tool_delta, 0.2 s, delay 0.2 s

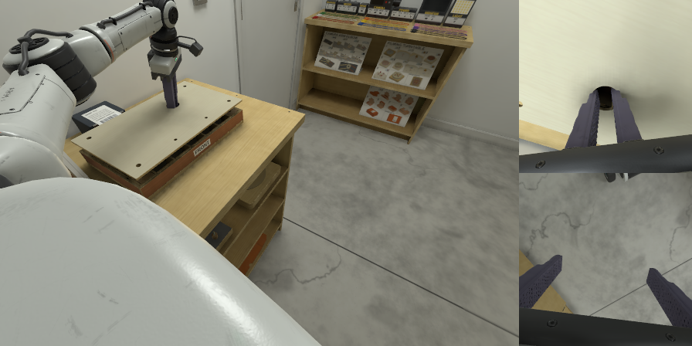R 451 305 -125, 0 100 0, -28 0 96, 128. L -277 372 659, -18 98 9, -2 8 -100, 19. Base. Head 41 46. Camera 466, 0 72 69, 100 0 0

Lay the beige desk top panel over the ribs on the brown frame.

R500499500 L501499511500499500513 B500500500
